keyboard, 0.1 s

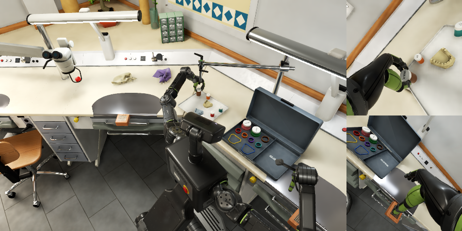R 495 988 528, -1 100 0, 63 0 78, 96, tips 15 -12 123, 21 106 124, 4 106 125, -13 107 122, -28 104 102. L 129 1161 1411, 0 100 -1, -91 0 -41, 30, tips 15 -23 125, 25 -67 126, 6 -69 126, -10 -41 57, -22 -41 52. Base. Camera 1235, -4 71 70, 100 6 0

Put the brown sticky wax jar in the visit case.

L> a9 r4 s8 x15
